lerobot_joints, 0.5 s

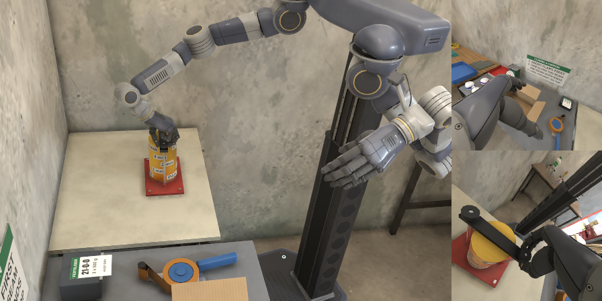R joints 21 67 -96 33 95 -102 -160, 484 -241 212, 0 0 -100, -99 12 0, 22, tips 13 28 124, 24 64 126, 6 66 125, -10 43 56, -22 42 51. L joints -42 -52 126 128 100 -83 32, 277 392 553, 50 -50 -71, -78 -62 -11, 96, tips 15 12 123, 21 -106 124, 4 -106 125, -13 -107 122, -28 -104 102. Torso joints 805. Base. Camera 828 1007 1132, -34 -73 -59, -92 38 7
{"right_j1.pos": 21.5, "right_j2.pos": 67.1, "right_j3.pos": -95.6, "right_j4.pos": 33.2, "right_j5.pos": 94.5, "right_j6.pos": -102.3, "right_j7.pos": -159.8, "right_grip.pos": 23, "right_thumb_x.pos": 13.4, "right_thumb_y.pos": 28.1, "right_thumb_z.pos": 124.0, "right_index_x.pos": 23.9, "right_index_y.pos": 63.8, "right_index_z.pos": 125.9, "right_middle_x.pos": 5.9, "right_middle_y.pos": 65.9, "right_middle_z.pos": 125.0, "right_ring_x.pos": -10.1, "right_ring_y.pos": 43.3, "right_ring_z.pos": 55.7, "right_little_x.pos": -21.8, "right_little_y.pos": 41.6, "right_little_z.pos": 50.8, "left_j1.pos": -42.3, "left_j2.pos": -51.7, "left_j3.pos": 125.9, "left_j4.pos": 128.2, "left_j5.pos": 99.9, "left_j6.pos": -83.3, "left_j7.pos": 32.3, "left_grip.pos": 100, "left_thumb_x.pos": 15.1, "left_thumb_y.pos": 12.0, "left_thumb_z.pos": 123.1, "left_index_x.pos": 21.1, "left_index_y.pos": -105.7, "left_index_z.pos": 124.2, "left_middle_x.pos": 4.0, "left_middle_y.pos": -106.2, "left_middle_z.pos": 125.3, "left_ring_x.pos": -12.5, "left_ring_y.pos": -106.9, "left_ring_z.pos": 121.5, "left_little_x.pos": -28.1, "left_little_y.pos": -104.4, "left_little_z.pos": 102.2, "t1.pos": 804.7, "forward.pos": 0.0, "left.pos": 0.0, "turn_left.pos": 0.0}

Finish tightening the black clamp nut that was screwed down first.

{"right_j1.pos": 23.9, "right_j2.pos": 66.5, "right_j3.pos": -93.6, "right_j4.pos": 33.6, "right_j5.pos": 97.1, "right_j6.pos": -101.0, "right_j7.pos": -151.6, "right_grip.pos": 32, "right_thumb_x.pos": 13.4, "right_thumb_y.pos": 23.1, "right_thumb_z.pos": 124.1, "right_index_x.pos": 23.4, "right_index_y.pos": 68.7, "right_index_z.pos": 126.3, "right_middle_x.pos": 6.1, "right_middle_y.pos": 70.8, "right_middle_z.pos": 125.6, "right_ring_x.pos": -10.4, "right_ring_y.pos": 42.7, "right_ring_z.pos": 55.8, "right_little_x.pos": -21.1, "right_little_y.pos": 40.7, "right_little_z.pos": 51.7, "left_j1.pos": -42.3, "left_j2.pos": -51.7, "left_j3.pos": 125.8, "left_j4.pos": 128.2, "left_j5.pos": 99.8, "left_j6.pos": -83.3, "left_j7.pos": 32.3, "left_grip.pos": 100, "left_thumb_x.pos": 15.0, "left_thumb_y.pos": 11.9, "left_thumb_z.pos": 123.1, "left_index_x.pos": 21.1, "left_index_y.pos": -105.6, "left_index_z.pos": 124.2, "left_middle_x.pos": 4.0, "left_middle_y.pos": -106.2, "left_middle_z.pos": 125.3, "left_ring_x.pos": -12.6, "left_ring_y.pos": -106.9, "left_ring_z.pos": 121.5, "left_little_x.pos": -28.2, "left_little_y.pos": -104.3, "left_little_z.pos": 102.2, "t1.pos": 804.7, "forward.pos": 0.0, "left.pos": 0.0, "turn_left.pos": 0.0}
